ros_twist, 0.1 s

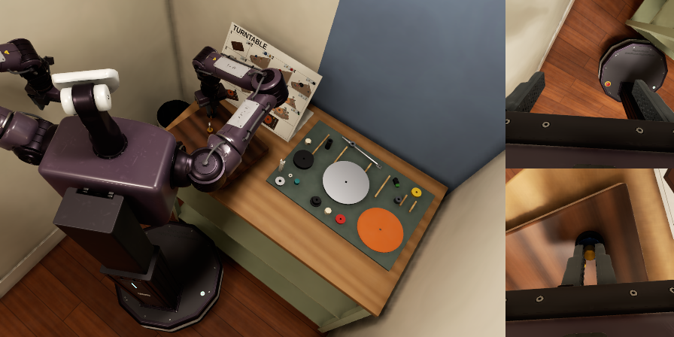R 507 -132 74, 1 0 -100, 59 -81 0, 13. L 327 368 191, 0 0 -100, 0 -100 0, 110. Base. Camera -368 -360 1293, 47 2 -88, 15 -99 6

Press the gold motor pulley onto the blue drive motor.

right_twist: {linear: {x: 0.003, y: -0.001, z: 0.008}, angular: {x: 0.00, y: 0.00, z: 0.00}}
right_gripper: {position: 0.023}
left_twist: {linear: {x: 0.004, y: -0.001, z: -0.001}, angular: {x: 0.00, y: 0.00, z: 0.00}}
left_gripper: {position: 0.110}
cmd_vel: {linear: {x: 0.000, y: 0.000}, angular: {z: 0.00}}
